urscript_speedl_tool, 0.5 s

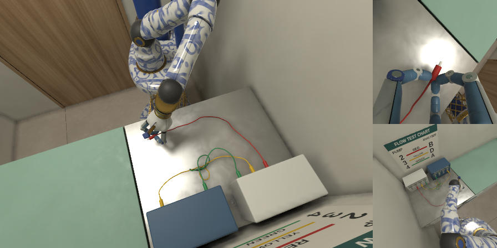R -158 675 270, -36 91 -19, -52 -3 85, 6, tips 0 -15 132, 5 9 131, -7 5 131. Base. Camera 731, -4 90 43, 100 4 0

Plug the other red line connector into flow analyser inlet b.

speedl(in_tool([-0.010, -0.137, -0.019, 0.83, 0.10, -0.88]), a=5)
rq_move(255)
set_thumb([0.000, 0.005, -0.002])
set_index([-0.004, -0.002, -0.004])
set_middle([0.004, -0.001, -0.003])
set_base([0.000, 0.000, 0.000])
